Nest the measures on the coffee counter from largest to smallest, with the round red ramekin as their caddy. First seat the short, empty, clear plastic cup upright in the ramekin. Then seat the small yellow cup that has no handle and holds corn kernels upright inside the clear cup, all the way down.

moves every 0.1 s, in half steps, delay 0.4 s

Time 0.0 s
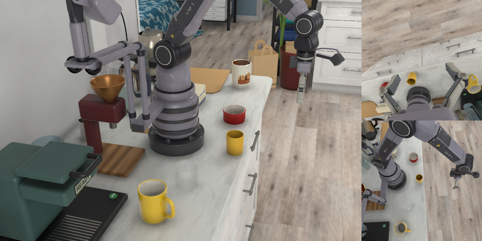C528 R575621514500600500470500405092

hold
R487508500
R466518497
R443530495501504503500
R421542494503506508500
R410548494504508511500
R408550495505510513500
R408550495504510515500
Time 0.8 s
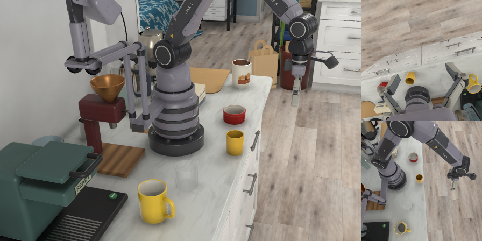C528 R570624514500600501469501405092

R408550495505510513500
R408548495507510514500
R406548494507510514500
R406548494507510514500
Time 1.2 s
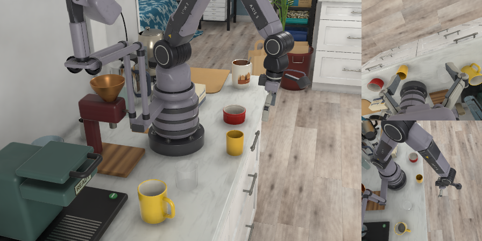C528 R551634512492600504463501407092

R408548495507510514500
R408550495507510514500
R408550495507510514500
R411550496505510513500
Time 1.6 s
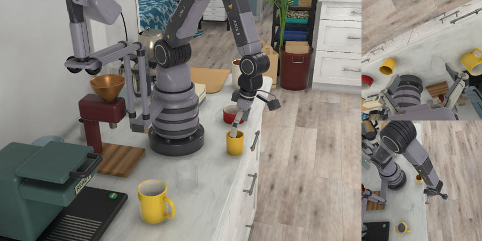C528 R531645511482598510456501410092

R414550500506510511500
R431548501505508509500
R456542504504504506500
R479526503
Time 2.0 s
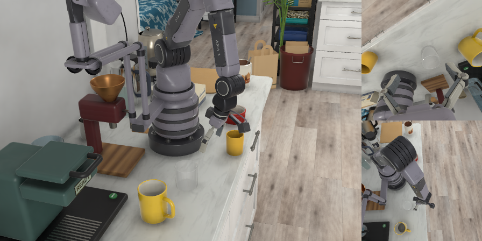C528 R510656510473595516449501414092

R493510501
hold
hold
R499516506
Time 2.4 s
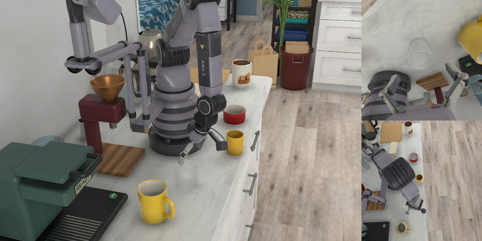C528 R498666510469593521445501416092

R497534512
R494542513
R492542512
R492536507
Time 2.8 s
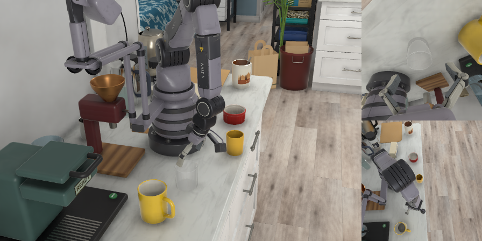C528 R497667510469593521445500416092

R494526504
R496512503
R499504502
hold
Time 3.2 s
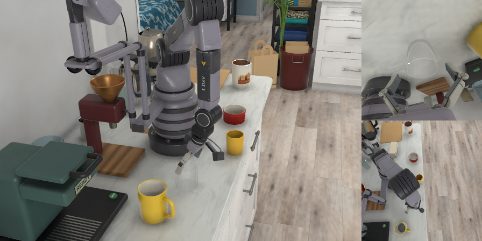C528 R496676513469593521445500416092

R500500500500500500460
R500500500500500500460
R500500500500500500460
R500500500500500500460
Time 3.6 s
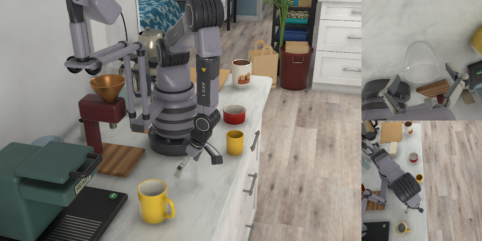C528 R495678513469593521445500416092

R500498500500500500460
R500498500500500500460
R500500500500500500490
R500500500500500500490
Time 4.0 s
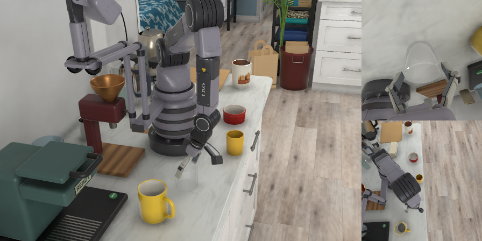C528 R495678513469593521445500416075

R500500500500500500490
hold
hold
hold
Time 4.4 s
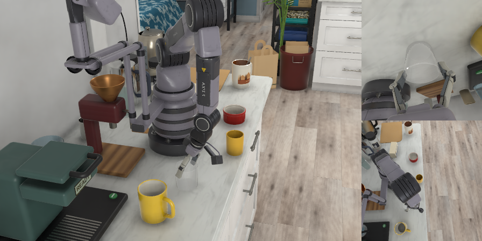C528 R495678513469593521445500416069

hold
R505476504
R514452513
R530440534
R547438555
R559444567500498500500
R563454573500496500500
R562460580500494500500
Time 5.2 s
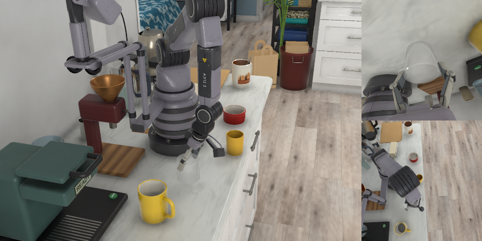C528 R497671515469593520445500416069

R563464582503494499500
R561470586503492499500
R558476589500490500500
R556482592500490500500
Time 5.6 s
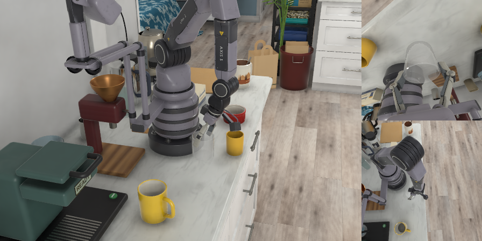C528 R510660530468593519447499415069

R553488595503492499500
R547494597503492499500
R542498599501492498500
R539504602500492500500
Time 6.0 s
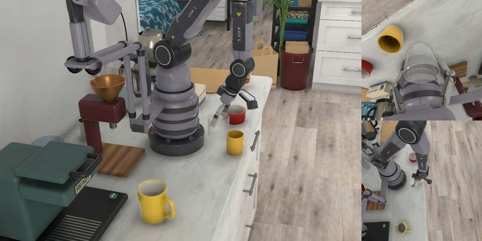C528 R523654549467593517453499412069

R535510605502492501500
R531514605503492499500
R526516605503494499500
R522516605500496500500
